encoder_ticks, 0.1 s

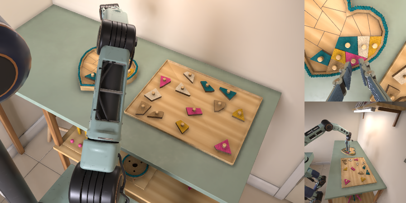R joints -22 53 18 67 -17 62 -1, 563 331 78, 1 0 -100, 67 -74 1, 22. Torso joints 323. Base. Camera -196 -251 974, 58 30 -75, 50 -87 4
1796,2647,2253,2813,1859,2756,2040,22,323,0,0,2048

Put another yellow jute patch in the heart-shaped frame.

1838,2610,2262,2852,1864,2748,1996,26,323,0,0,2048
